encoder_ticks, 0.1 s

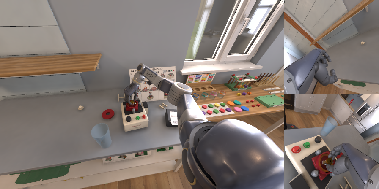R joints 33 82 -77 31 111 -94 -97, 595 -275 149, 0 0 -100, -9 100 0, 21, tips 15 28 124, 24 64 125, 7 64 125, -10 40 66, -21 39 60. L joints 69 66 -47 121 50 -91 29, 482 319 333, 33 3 -94, -94 -8 -34, 15, tips 17 -25 106, 17 -68 108, 6 -44 74, -10 -40 66, -21 -39 59. Torso joints 603. Base. Head -33 39. Camera 106 -46 655, 65 -42 -64, -54 -84 0
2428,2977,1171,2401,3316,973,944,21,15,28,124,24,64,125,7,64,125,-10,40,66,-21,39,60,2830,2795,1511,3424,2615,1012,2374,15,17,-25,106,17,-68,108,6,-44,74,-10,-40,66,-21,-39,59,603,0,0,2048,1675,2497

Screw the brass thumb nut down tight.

2524,2951,1172,2564,3295,1098,1153,20,15,27,124,24,65,125,7,60,125,-10,41,66,-21,39,60,2830,2795,1512,3425,2616,1011,2375,15,17,-25,106,17,-68,107,6,-44,74,-10,-40,66,-21,-39,58,603,0,0,2048,1675,2497
